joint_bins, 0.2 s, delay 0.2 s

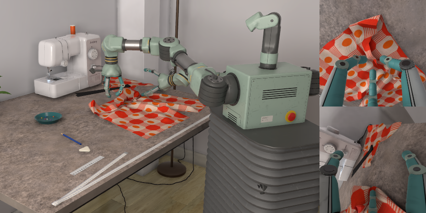R joints 78 -17 -84 33 -156 24 42, 765 233 50, 78 53 -33, -27 -18 -95, 142, tips 0 -82 147, 71 41 147, -71 41 146. L joints 106 2 101 60 37 107 -72, 557 491 82, 0 0 -100, 93 37 0, 35, tips 0 28 146, 21 -12 146, -22 -12 146. Torso joints 153. Camera -1221 874 655, 89 -31 -33, -33 -95 2

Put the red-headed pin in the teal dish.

128 128 128 128 128 128 128 255 128 128 128 128 128 128 128 128 128 128 128 128 128 128 128 128 67 128 128 128 128 128 128 128 128 128 128
